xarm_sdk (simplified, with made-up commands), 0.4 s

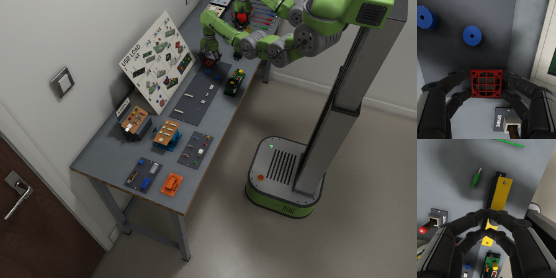R 468 -288 985, 0 0 -100, -97 -22 0, 0, tips 18 -7 146, 18 6 146, -18 6 146, -18 -8 146. L 572 -94 871, 0 0 -100, 100 -2 0, 46, tips 18 31 147, 18 -31 147, -18 -31 147, -18 31 147. Base. Camera 87 1127 1997, 22 -54 -81, -93 -37 -1
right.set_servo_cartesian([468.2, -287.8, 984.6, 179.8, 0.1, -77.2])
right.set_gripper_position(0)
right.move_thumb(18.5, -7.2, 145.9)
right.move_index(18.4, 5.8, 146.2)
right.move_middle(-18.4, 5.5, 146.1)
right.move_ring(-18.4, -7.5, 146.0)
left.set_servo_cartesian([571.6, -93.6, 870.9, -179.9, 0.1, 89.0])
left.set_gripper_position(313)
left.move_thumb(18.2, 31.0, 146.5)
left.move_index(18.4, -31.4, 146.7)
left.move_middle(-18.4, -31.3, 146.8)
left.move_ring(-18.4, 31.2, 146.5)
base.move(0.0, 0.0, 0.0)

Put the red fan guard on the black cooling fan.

right.set_servo_cartesian([468.3, -287.7, 984.5, 179.8, 0.1, -77.2])
right.move_thumb(18.5, -4.5, 144.8)
right.move_index(18.4, 3.0, 145.2)
right.move_middle(-18.4, 2.1, 144.4)
right.move_ring(-18.4, -3.7, 144.1)
left.set_servo_cartesian([571.3, -92.9, 872.8, -179.9, 0.1, 89.0])
left.set_gripper_position(212)
left.move_thumb(18.2, 27.3, 145.7)
left.move_index(18.4, -25.2, 145.7)
left.move_middle(-18.4, -25.1, 145.7)
left.move_ring(-18.4, 25.8, 145.5)
base.move(0.1, 0.0, 0.0)
